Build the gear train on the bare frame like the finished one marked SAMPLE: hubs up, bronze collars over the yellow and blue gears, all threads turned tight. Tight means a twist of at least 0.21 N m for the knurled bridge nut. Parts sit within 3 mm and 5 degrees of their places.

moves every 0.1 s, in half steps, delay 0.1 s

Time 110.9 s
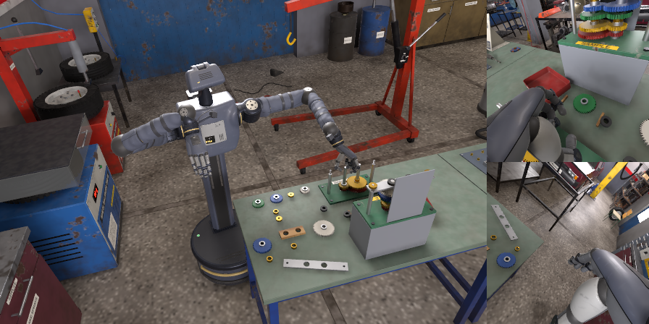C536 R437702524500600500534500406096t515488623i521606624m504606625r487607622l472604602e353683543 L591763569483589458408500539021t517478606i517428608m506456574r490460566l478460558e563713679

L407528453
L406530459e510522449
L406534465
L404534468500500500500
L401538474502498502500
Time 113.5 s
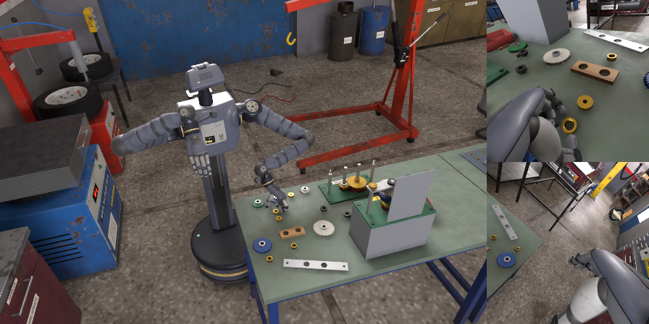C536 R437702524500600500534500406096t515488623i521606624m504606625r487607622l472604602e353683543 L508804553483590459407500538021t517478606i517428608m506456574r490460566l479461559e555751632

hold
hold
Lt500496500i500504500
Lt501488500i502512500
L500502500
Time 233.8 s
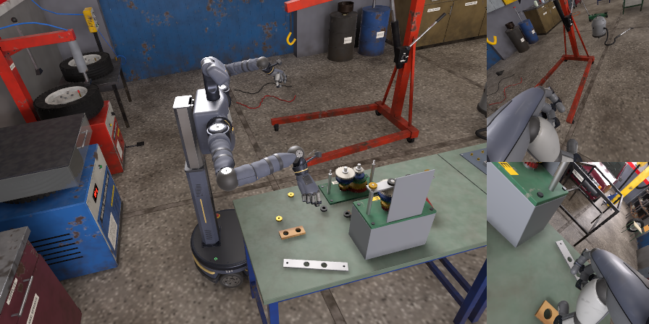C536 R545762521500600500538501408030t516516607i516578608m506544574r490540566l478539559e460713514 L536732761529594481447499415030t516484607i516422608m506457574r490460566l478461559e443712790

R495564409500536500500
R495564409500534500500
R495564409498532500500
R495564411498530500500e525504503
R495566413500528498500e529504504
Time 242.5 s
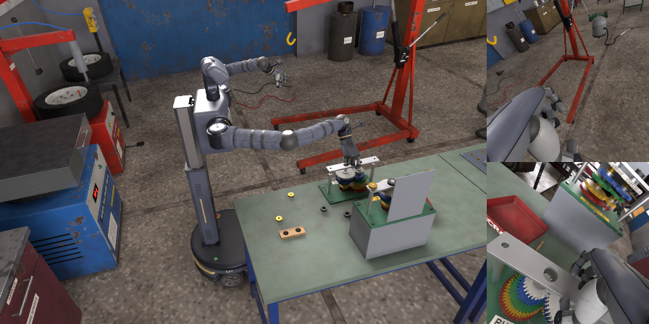C536 R605763585503600500523499403022t517522607i517572607m506545562r490543556l478541551e525712573 L536732761529594481447499415030t516484607i516422608m506457574r490460566l478461559e443712790

R500502500
R498506502
R498508502
R500508500
R500508500
R500508500
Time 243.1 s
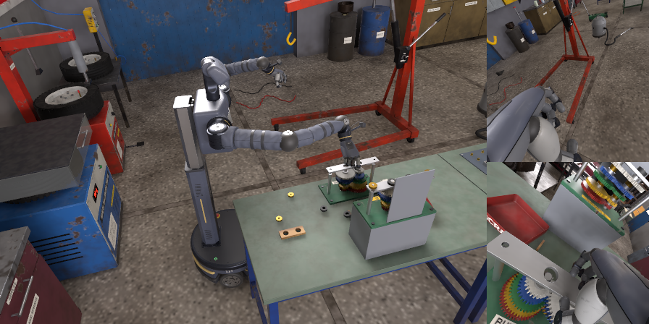C536 R605765586503600500523499403022t517522607i517572607m506545562r490543556l478541551e525713573 L536732761529594481447499415030t516484607i516422608m506457574r490460566l478461559e443712790

R500510500
R498510500
R498508498
R500508498
R500508500
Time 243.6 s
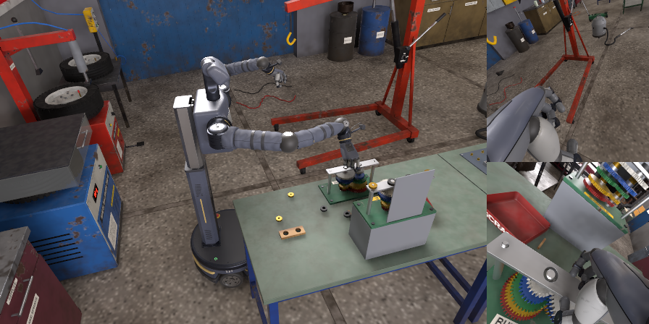C536 R605768586503600500523499403022t517522607i517572607m506545562r490543556l478541551e525714573 L536732761529594481447499415030t516484607i516422608m506457574r490460566l478461559e443712790

R500508500
R500508500
R498506500
hold
hold
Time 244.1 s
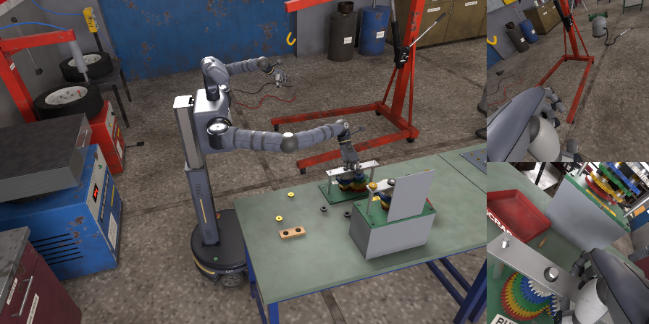C536 R605770586503600500523499403022t517522607i517572607m506545562r490543556l478541551e526716573 L536732761529594481447499415030t516484607i516422608m506457574r490460566l478461559e443712790

hold
Rt501510497i502490497
Rt500500501i500499500
R500500500t500498500i500501500
R500498500t499497500i499503500
R500498500t498496500i499504500
Ri500504500
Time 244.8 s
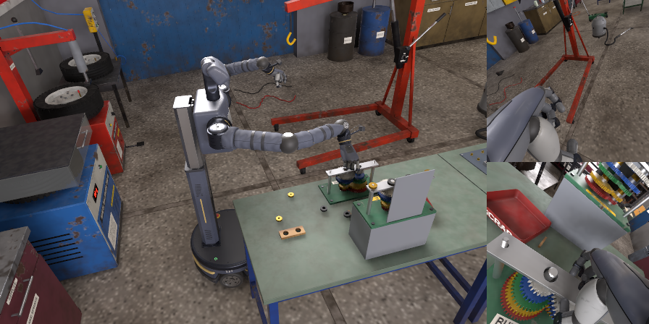C536 R605770586503600500523499403025t516520607i517574608m506545562r490543556l478541551e526716573 L536732761529594481447499415030t516484607i516422608m506457574r490460566l478461559e443712790

R500490498t500497500i500503500m500499502r500499502l500499501
R500478500m500499506r500498504l500499503
R500460500
R500442500m500500506r500499506l501499505
R500426500m500500506
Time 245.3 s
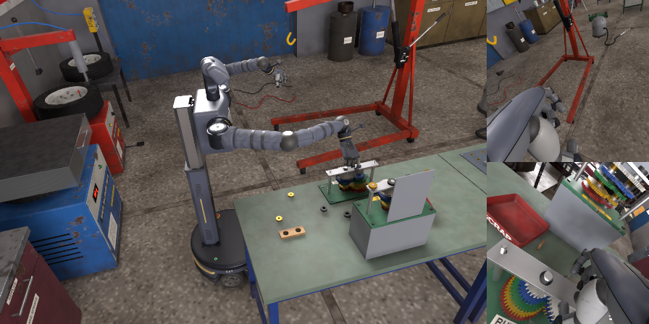C536 R605764586503600500523499403030t516516607i516578608m506544568r490541559l478540554e525713573 L536732761529594481447499415030t516484607i516422608m506457574r490460566l478461559e443712790

R500416500m500500505r500500504l500500503
R500424500m500500504r500500502l500500502
R500442500r500500502l500500502
R500476500r500500502
R500504500
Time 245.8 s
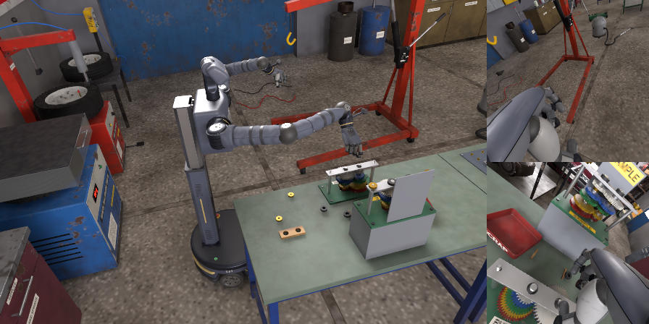C536 R605745586503600500523499403030t516516607i516578608m506544574r490541565l478540558e525704574 L536732761529594481447499415030t516484607i516422608m506457574r490460566l478461559e443712790

R500512498
R500506498l501499501
hold
hold
R500498500
R500490500e500490498 L500490500e500490500
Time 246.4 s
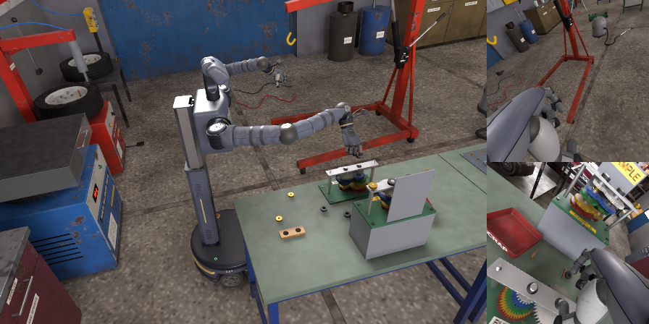C536 R605747586503600500523499403030t516516607i516578608m506544574r490541566l479539560e525704574 L536732761529594481447499415030t516484607i516422608m506457574r490460566l478461559e443712790

R500474500e500472498 L500474500e500474500
R498458500e500458498 L500458498e500460500
R498448500e500452500 L498450498e502454500
R500448500e500450500 L498446500e502452500
R500452500e500452500 L500452500e500454500
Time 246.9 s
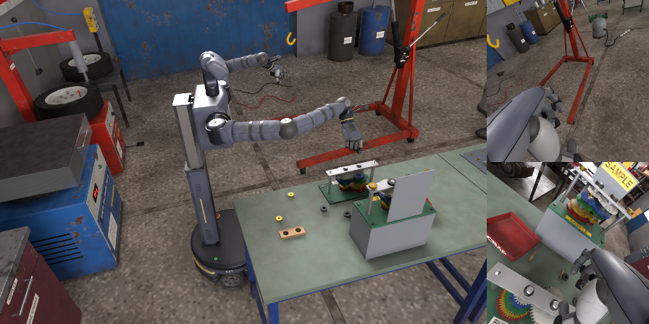C536 R605739586503600500523499403030t516516607i516578608m506544574r490541566l479539560e525696574 L536724761529594482447499415030t516484607i516422608m506457574r490460566l478461559e444705790

R500464500e500460498 L502462500e498454500
R500480500e500476498 L500480500e496472501
hold
hold
hold
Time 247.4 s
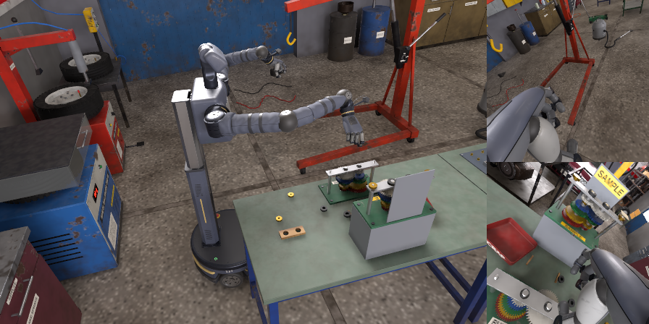C536 R605731586503600500523499403030t516516607i516578608m506544574r490541566l479539560e525688574 L536716761529594481447499415030t516484607i516422608m506457574r490460566l478461559e443696790

hold
hold
hold
B501500501
B503500502
B504500503
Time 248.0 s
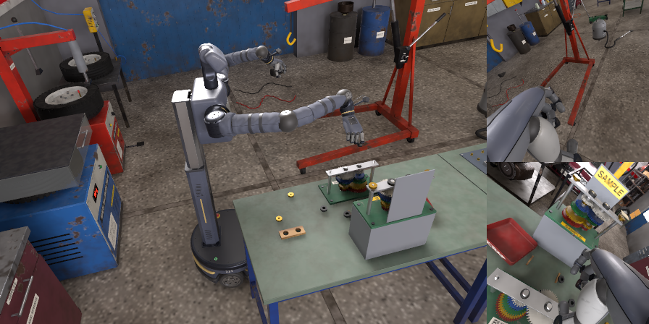C536 R605731586503600500523499403030t516516607i516578608m506544574r490541566l479539560e525688574 L536716762529594482447499415030t516484607i516422608m506457574r490460566l478461559e443696790

B505500503
B506500504
B507500505
B507500506
B508500506
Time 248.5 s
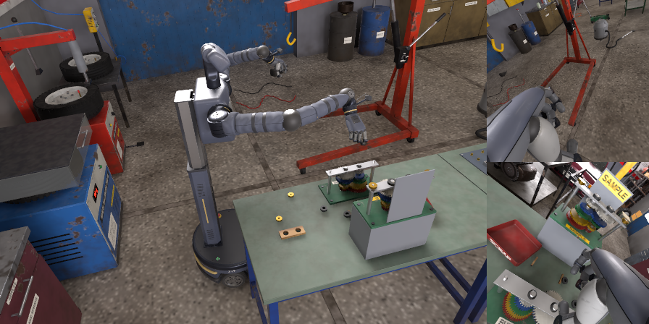C536 R609731589503600500525499403030t516516607i516578608m506544574r490541566l479539560e529688575 L537716763529594482449499414030t516484607i516422608m506457574r490460566l478461559e444696791

B509500506
B510500506
B510500507
B511500507
B511500507
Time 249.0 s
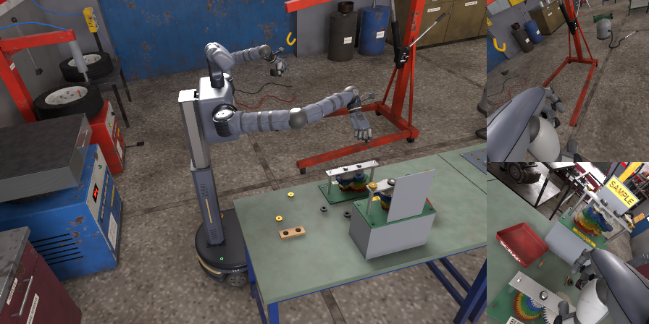C536 R616731594503600500527499404030t516516607i516578608m506544574r490541566l479539560e536688578 L540716766529594483451499413030t516484607i516422608m506457574r490460566l478461559e446696791

L500500500 B511500507
B510500507
B510500507
B510500507
B509500506
